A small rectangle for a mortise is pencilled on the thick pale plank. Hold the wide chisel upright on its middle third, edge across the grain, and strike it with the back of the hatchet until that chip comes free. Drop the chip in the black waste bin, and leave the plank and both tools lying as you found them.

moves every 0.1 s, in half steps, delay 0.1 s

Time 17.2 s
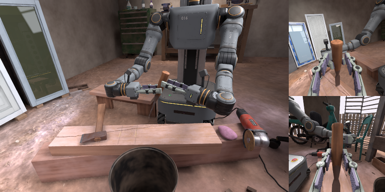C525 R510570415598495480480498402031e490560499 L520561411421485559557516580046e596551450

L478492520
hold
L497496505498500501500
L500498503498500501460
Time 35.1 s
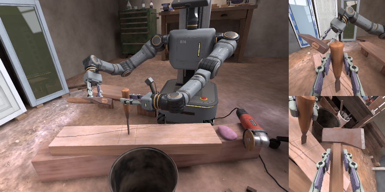C525 R438575412525554420439444444031e456574526 L475578410412512547547501588034e575557445

R522428498462476523500
R522428498462478523500
R524430498461478521500
R524432498462478523500
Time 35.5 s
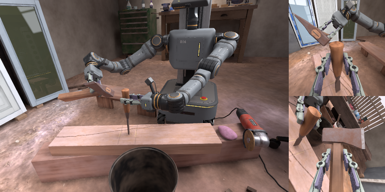C525 R441565411531540414455426450031e454571530 L475578410412512547547501588034e575557445

R528434500462480523500
R531434501460480524500
R534436501460480524500
R537436501460480524500
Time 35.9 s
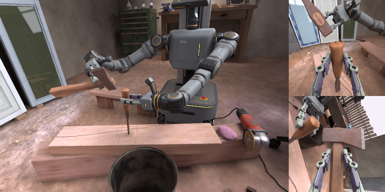C525 R446555411537526411471412463031e453570532 L475578410412512547547501588034e575557445

R540436501460482524500
R544436503460482524500
R547436504460484524500
R548438505460484524500
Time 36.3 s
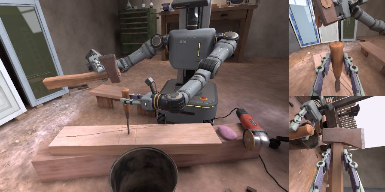C525 R452547411543514411486404478031e453570532 L475578410412512547547501588034e575557445

R546442506464486522500
R542450507468488518500
R529464505477492513500
R517478505
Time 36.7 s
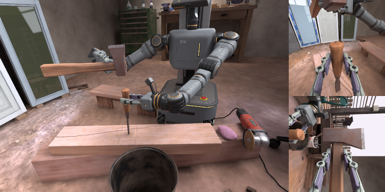C525 R459538412550502413500400498031e453570532 L475578410412512547547501588034e575557445

R507488502
R504492502497500500500
hold
R501494502
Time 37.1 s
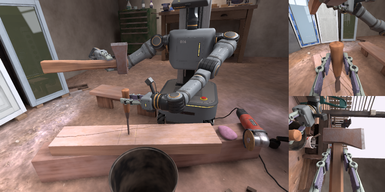C525 R460537412550500413501400500031e453570532 L475578410412512547547501588034e575557445

R501494502
E498492
E496472
E493451
E492442
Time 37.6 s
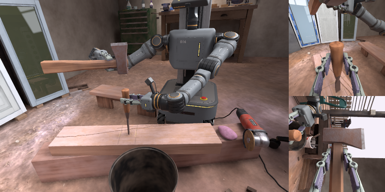C525 R460537412550500413500400500031e453570532 L475578410412512547547501588034e575557445

E493455
hold
hold
hold
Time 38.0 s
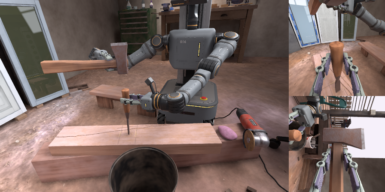C525 R460537412550500413500400500031e453570532 L475578410412512547547501588034e575557445

hold
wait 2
R501462502493500485500
R500428503487500469500
R500392503481498453500
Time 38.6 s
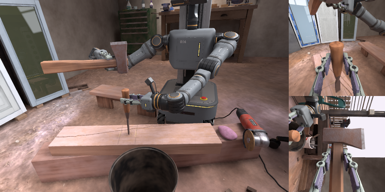C525 R460533412550495414494400503031e453570532 L475578409412512547547501588034e575557445

R501374504478498445500
R500364506477498440500
R500364506476498439500
R498372504477498443500
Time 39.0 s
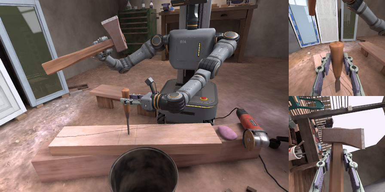C525 R459513412545469416462409514031e453570529 L475578410412512547547501588034e575557445

R498412504483498459500
R500558500501498513500
R503726497522500571500
R509862492537500616500
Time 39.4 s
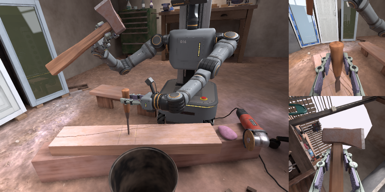C525 R459510412542461418454413517031e454571526 L475578410412512547547501588034e575557445

R519878494541500621500
R511670504520498554500
R496416511493498474500
R486274515479496431500
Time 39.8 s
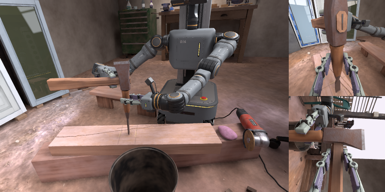C525 R461555411552499414500400502032e458578533 L475578410412512547547501588034e575557445

R489230512472498419500
R497268508475498429500
R500308506477500440500
R504348505481500453500
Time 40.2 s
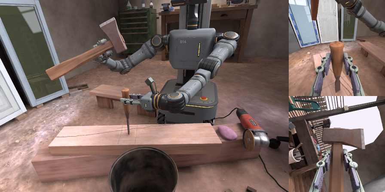C525 R459514412543464417456412515031e454572529 L475578410412512547547501588034e575557445

hold
R504564499505500524500
R505732496524500580500
R511866491539500618500
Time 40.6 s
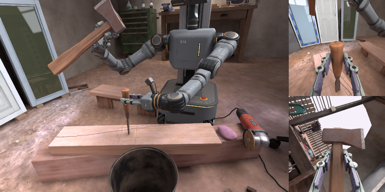C525 R459516412544466417460410515031e454572529 L475578410412512547547501588034e575557445

R519880494541498621500
R511670504519498552500
R495414512493498474500
R486274515478498429500
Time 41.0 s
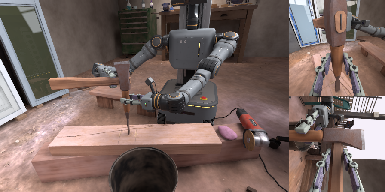C525 R460553411551496414497400502032e457577534 L475578409412512547547501588034e575557445

R491228511472498419500
R497268508475498429500
R500308506477498440500
R502348506481500453500
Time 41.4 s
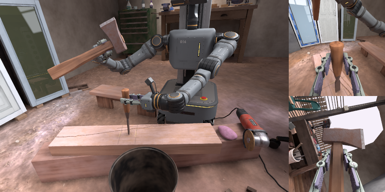C525 R459514412543464417456412515031e454572529 L475578410413512547547501588034e575557445

hold
R504564499505500524500
R505732496526500578500
R511864491539500618500
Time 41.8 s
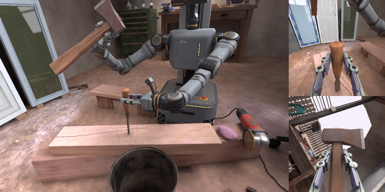C525 R459516412544466417460410515031e455572529 L475578410412512547547501588034e575557445

R519880494541500621500
R513670502519498552500
R495416510492498473500
R485274513478496429500
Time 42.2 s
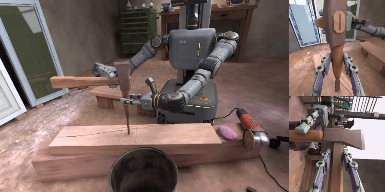C525 R460553411551496414497400502032e458577534 L475578409412512547547501588034e575557445

R489228512472498419500
R495266510475498429500
R501308507477500440500
R502348506481500453500
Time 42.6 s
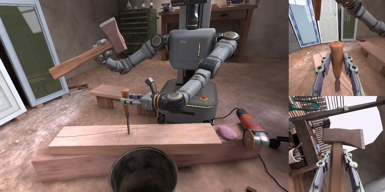C525 R458514412543464417456412516031e454572528 L475578410413512547547501588034e575557445

R505408503
R504564499505500524500
R505732496526500578500
R510864494540500619500
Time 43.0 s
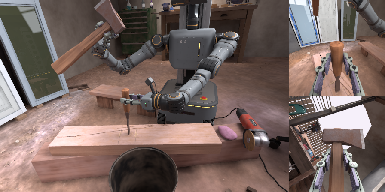C525 R459516412544466417460410516031e455572529 L475578410412512547547501588034e575557445

R517880496541498621500
R510670502519498552500
R495426510495498476500
R488344513491496453500 L501496502
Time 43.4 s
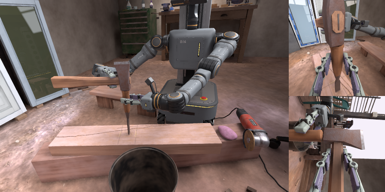C525 R461556411552497414500400503032e459579533 L475578410413512547548501588034e575556445

R494360511
hold
hold
hold
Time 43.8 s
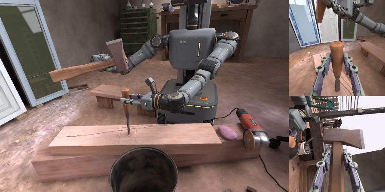C525 R459537412551484415481402507031e455573533 L475578410412512547547501588034e575558446

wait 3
R503492500
hold
hold
R503492503
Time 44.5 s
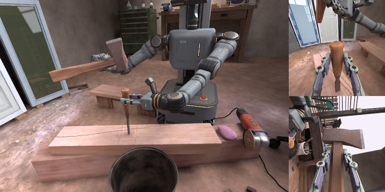C525 R459536412551483415481402507031e455573533 L475578410412512547547501588034e575558446

hold
hold
hold
R501452507495496485500
R499408511492490470500
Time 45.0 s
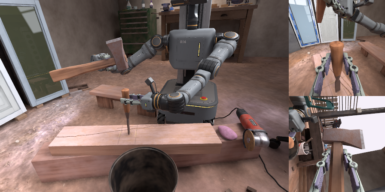C525 R459535413551482416479403508031e455573533 L475578410412512547547501588034e575558446

R497356518488486452500
R496330522487482445500
R496330522485482447500
R496372520487484461500
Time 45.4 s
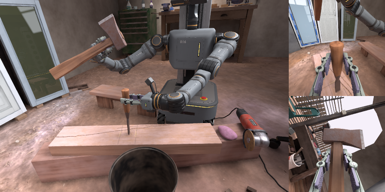C525 R458512415550463422452413510031e453570528 L475578410412512547547501588034e575558446

R501534504498490515500
R508712488509496574500
R518854460518500622500
R526874451521498625500
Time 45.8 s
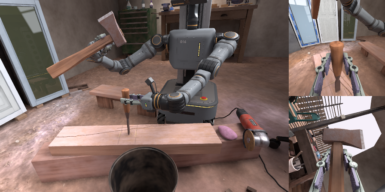C525 R458532414560479423476403507031e456574526 L475578410412512547547501588034e575558446

R515668481510498555500
R496416522496498471500
R484276543492498427500
R484232540486498417500
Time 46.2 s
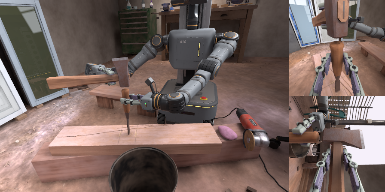C525 R458541413562486423484401505031e457575526 L475578410413512547547501588034e575558446

R492270528488496425500
R496308517487498437500
R501350513489498451500
hold
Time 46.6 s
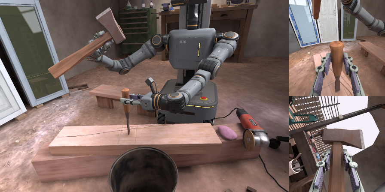C525 R457508416552459425448415510031e454570525 L475578410412512547547501588034e575558446

R506564498503500524500
R511728482511502583500
R518860460518502625500
R526876451520498626500
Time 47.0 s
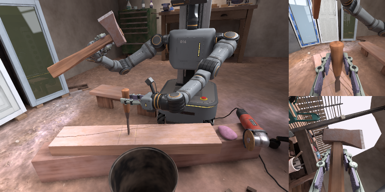C525 R458532414561480423477403507031e456573526 L475578410412512547547501588034e575558446

R515668481510498555500
R496416522498498470500
R484276543493498424500
R484230540486498414500
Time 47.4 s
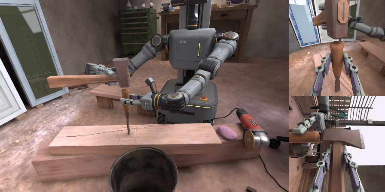C525 R458541413562486423484401505031e457575526 L475578410413512547547501588034e575558446

R492268528488498425500
R496306517489498438500
R501348513489498451500
hold
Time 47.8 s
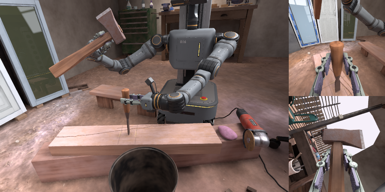C525 R457508416553460425448415509031e454570525 L475578410412512547547501588034e575558446

R506564498503500524500
R510730484511502583500
R518862460518502625500
R526878451520500626500
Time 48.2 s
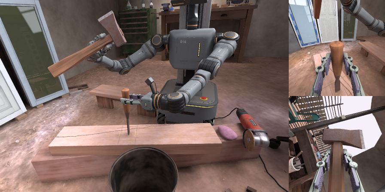C525 R458532414561480423477403507031e456573526 L475578410412512547547501588034e575558446

R515668481510498555500
R497426521499498474500
R487344540501496452500
R492362531
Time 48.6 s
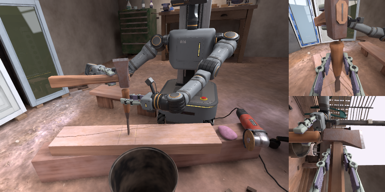C525 R459543413563489423488401504031e457576526 L475578410413512547547501588034e575558446

hold
R501476504
hold
R503490503499500498500
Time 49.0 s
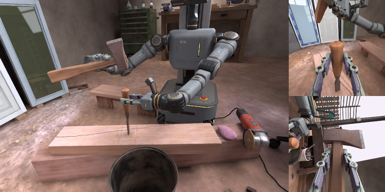C525 R458537415563484424481402504031e456574526 L475578410412512547547501588034e575558446

hold
R501494502499500498500
hold
R503472500495504491500
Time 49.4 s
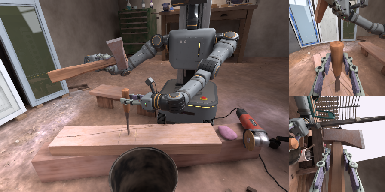C525 R458537415563484424480402504031e456574527 L475578410412512547547501588034e575558446

R503432500490508479500
R500386500484514463500
R500346500479516452500
R498334501478518447500
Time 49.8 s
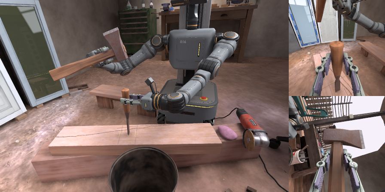C525 R458523414553469421464407513031e455573528 L475578410412512547547501588034e575558446

R498342501478516450500
R500450500493514485500
R504628499514508544500
R512796495536504596500
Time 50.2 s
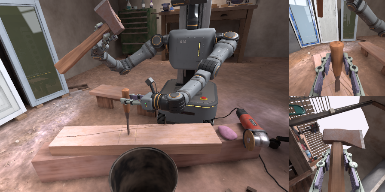C525 R458512414542459419456413521031e454572529 L475578410412512547547501588034e575558446

R519898491548500625500
R519788497 L503496503
R502534506506498510500
R491326514482496446500
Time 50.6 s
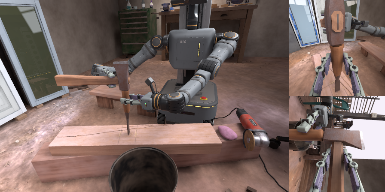C525 R460556413552497415500400504032e458577535 L475578410412512547547502588034e575558446

R484250512471498424500
R492244512468498424500
R495284510472500434500
R498326507475500447500
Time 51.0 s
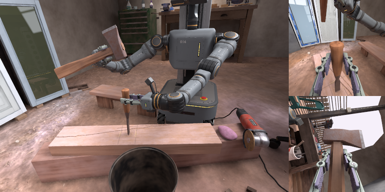C525 R457519414545464418461410518031e454572531 L475578410413512547547501588034e575558446

R501364504481500460500
R504480502497500497500
R509650498518500551500
R513808494538500599500
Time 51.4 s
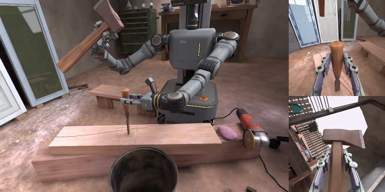C525 R458511414542458419455413522031e454572529 L475578410412512547547501588034e575558446

R519902491549500627500
R517790498538498589500
R504536507506498510500
R492326515482496446500
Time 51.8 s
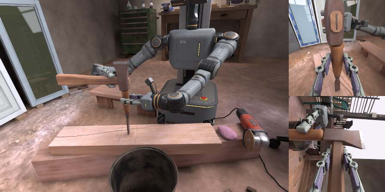C525 R460556412552496415500400504032e458577535 L475578410413512547547502588034e575558446

R485250513473498426500
R492244512470498426500
R494286508472500434500
R498328507475500447500
